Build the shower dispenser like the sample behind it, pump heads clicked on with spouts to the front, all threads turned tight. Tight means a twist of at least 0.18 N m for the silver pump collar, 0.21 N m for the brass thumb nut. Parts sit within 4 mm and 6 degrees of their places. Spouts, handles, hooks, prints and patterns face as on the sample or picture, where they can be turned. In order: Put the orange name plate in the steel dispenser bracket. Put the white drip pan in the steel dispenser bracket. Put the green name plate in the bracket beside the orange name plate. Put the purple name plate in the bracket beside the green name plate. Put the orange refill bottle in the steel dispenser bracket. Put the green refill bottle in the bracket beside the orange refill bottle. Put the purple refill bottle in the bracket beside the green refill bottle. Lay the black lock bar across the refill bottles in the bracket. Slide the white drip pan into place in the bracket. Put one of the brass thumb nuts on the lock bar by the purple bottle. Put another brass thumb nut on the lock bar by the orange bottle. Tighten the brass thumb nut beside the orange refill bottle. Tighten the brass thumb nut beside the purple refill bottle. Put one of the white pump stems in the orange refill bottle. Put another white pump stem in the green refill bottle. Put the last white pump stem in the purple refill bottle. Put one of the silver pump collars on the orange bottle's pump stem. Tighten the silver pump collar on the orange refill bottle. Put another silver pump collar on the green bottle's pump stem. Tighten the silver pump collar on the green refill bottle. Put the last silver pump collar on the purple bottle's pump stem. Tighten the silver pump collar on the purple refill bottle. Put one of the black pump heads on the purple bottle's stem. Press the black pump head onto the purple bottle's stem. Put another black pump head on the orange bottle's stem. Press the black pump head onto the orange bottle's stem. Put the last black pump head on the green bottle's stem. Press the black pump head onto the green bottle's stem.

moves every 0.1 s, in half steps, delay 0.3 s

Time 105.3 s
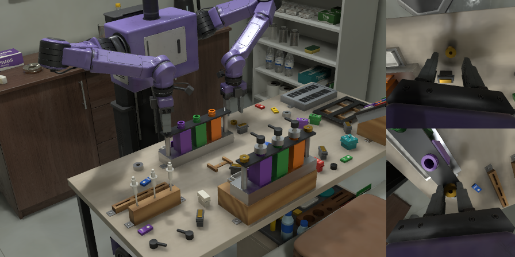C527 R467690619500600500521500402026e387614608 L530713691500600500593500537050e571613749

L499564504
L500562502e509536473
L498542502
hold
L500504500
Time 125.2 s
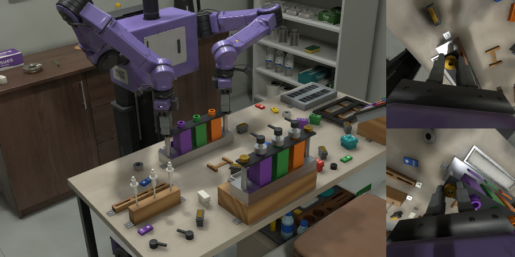C527 R467692619501600500529500596026e404582626 L520692659500600500488500401027e570625726

R496500501500626502500e555468555 L500500500500628500500
R498500502500628502500 L500500500500628500500
R498500502500628502500 L500500500500628500500
R498500502500620502500 L500502500498622500500e500538502
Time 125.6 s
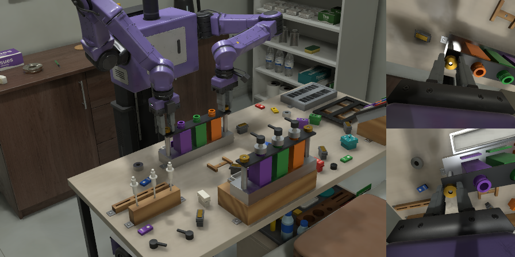C527 R467692619501600500587499549026e412576636 L520692659500600500422500438027e571632726

R498500502500584502500 L500500500498586500500
L500500500500544500500
hold
R498500502500502500500
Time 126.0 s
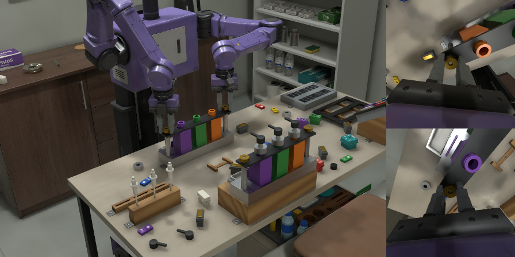C527 R467692619500600500597500476026e422572645 L520692659500600500400500508027e571640726

L500500500500500500500
hold
R500500502500492500513 L500500500500492500512
R500500502500456500500 L500500500500456500500
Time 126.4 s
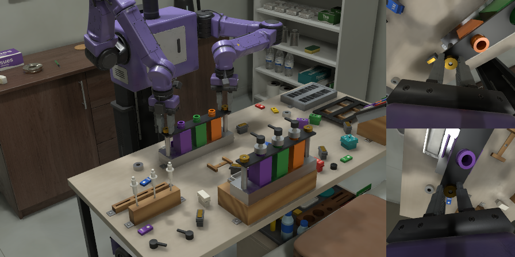C527 R467693619500600500594500465026e424571647 L520692659500600500402500519027e571642726

R500500502500416500500e462512465 L500500500500416500500e502476502
R498500500500386500500 L500500500500386500500
R498500500500374500500 L498500500500374500500e500466500
R500498500500372500500e447524444 L500498500500372500500
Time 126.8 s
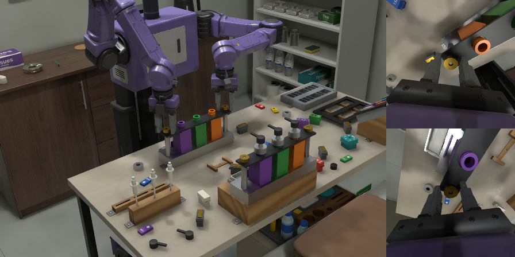C527 R467692619500600500598500478039e423571647 L520693659500600500400500505039e571641726

R500500500500374500500 L500500502500372500500
R502500500500374500500 L500500502500372500500
R500500500500374500500e449540444 L500500500500372500500e494456499
R500500500500374500500 L500500500500372500500
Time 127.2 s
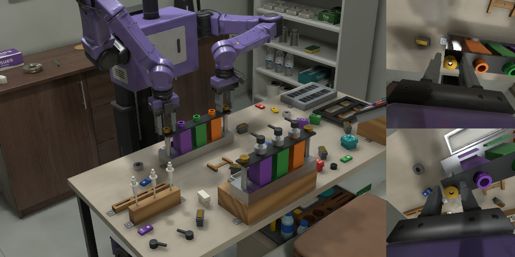C527 R467692620500600500586500551039e415574638 L520693659500600500423500436039e571635726

R500500500500374500500e451548446 L500500500500372500500e494462499
R500500500500374500500 L500498500500372500500
R500500500500374500500 L500498500500372500500e490460498
R500500500500374500500 L500498500500370500500
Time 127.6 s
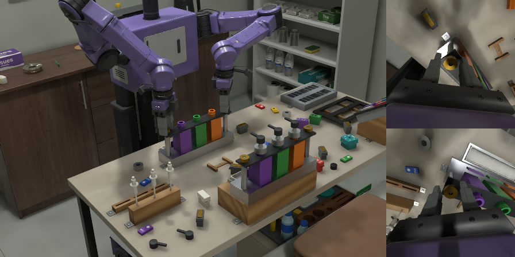C527 R467693620500600501526499596039e405581628 L520693659500600500490500400039e570627726

R500500500500374500500e462554461 L498500500500370500500e488460498
R500500500500374500500 L500500500500372500500
R500500500500374498500 L500500500500372502500e484460499
R500500500500374498500 L500498500500372500500
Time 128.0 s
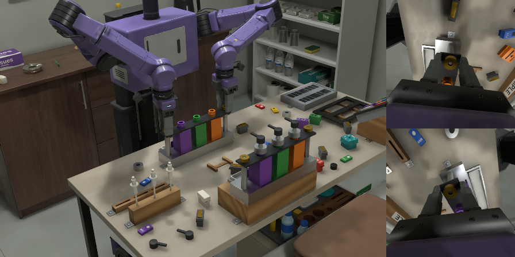C527 R467693620500600501452499588039e398589620 L520693659500600500563500423039e568620725

R500500500500374500500 L500500500500372500500e480456496
R500500500500374500500 L500500500500372500500
R500500500500374500500e481544480 L500500500500372500500e478458496
R500500500500372498500 L500500500500372500500
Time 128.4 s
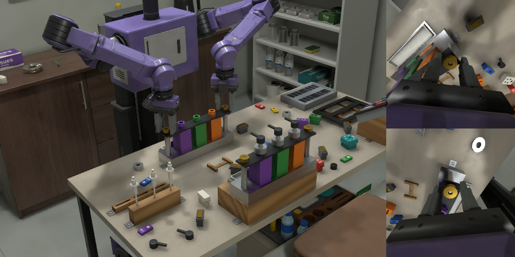C527 R467692619500600501404500529039e393599614 L520693659500600500599500489039e565612725

R500500502500372498500 L500500500500372500500e468454496
R500500500500372500500 L500498500500372500500
R500500500500374500500 L500498502500372500500e462452495
R500500500500374500500 L500498500498372500500
